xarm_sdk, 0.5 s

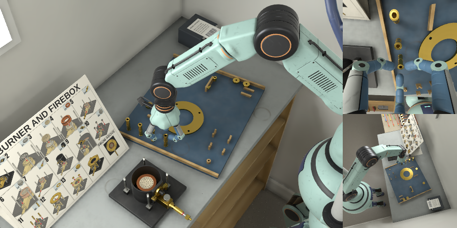R 485 252 68, 0 0 -100, -44 -90 0, 25, tips 0 -20 132, 18 10 132, -18 10 132. Base. Camera -48 901 1229, 39 -49 -78, -79 -61 0
arm.set_servo_cartesian([485.1, 252.2, 68.0, -180.0, -0.1, -25.9])
arm.set_gripper_position(149)
arm.move_thumb(0.0, -20.3, 132.0)
arm.move_index(17.7, 10.4, 132.3)
arm.move_middle(-17.8, 10.3, 132.3)
base.move(0.0, 0.0, 0.0)

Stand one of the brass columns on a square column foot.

arm.set_servo_cartesian([485.0, 252.1, 56.0, -179.9, -0.1, -25.9])
arm.set_gripper_position(137)
arm.move_thumb(0.0, -17.8, 132.0)
arm.move_index(15.8, 9.5, 132.3)
arm.move_middle(-15.8, 9.3, 132.3)
